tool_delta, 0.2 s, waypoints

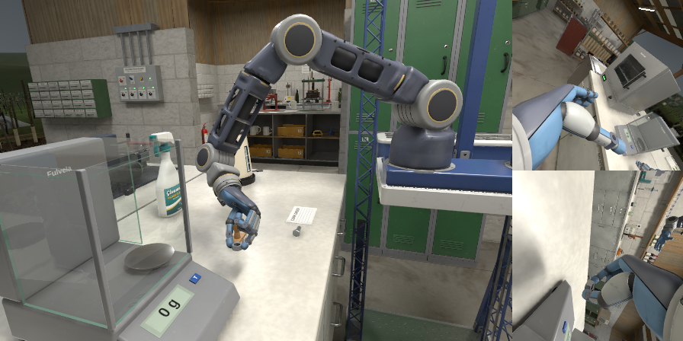R -46 304 550, -24 67 -71, 95 2 -30, 8, tips 13 23 104, 13 52 105, 6 37 56, -8 35 50. L 454 37 286, -95 5 31, 28 -28 92, 81, tips 13 10 103, 18 -89 104, 3 -89 105, -11 -90 102. Camera 396, -1 27 96, 100 3 0

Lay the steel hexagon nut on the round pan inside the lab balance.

R492451495509496509492t500505499i500495499m500500500r500500500 L500500500500500500500
